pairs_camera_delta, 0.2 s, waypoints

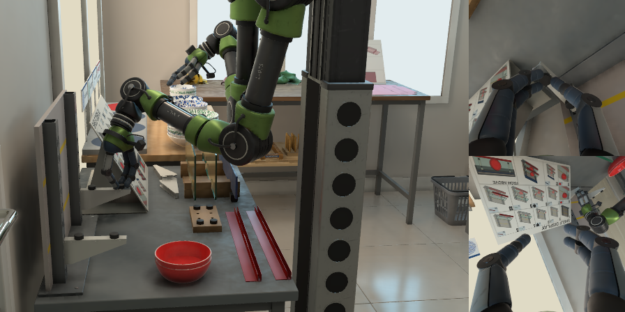R -189 -247 1958, -56 68 -48, 59 -8 -80, 52, tips 0 -35 145, 12 34 147, -12 34 147. L -302 69 1588, -2 96 28, -60 21 -77, 11, tips 0 14 145, 12 -14 146, -12 -13 147. Base. Camera 591, 2 -96 -28

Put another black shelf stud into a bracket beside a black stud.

R: position x=+0 y=+0 z=+0 grip=+1 thumb thumb_x=+0 thumb_y=+0 thumb_z=+0 index index_x=+0 index_y=+0 index_z=+0 middle middle_x=+0 middle_y=+0 middle_z=+0 | L: position x=+0 y=+0 z=+0 grip=-11 thumb thumb_x=+0 thumb_y=-2 thumb_z=+0 index index_x=+0 index_y=+2 index_z=-1 middle middle_x=+0 middle_y=+2 middle_z=+0 | base forward=+0 left=+0 turn_left=+0.0
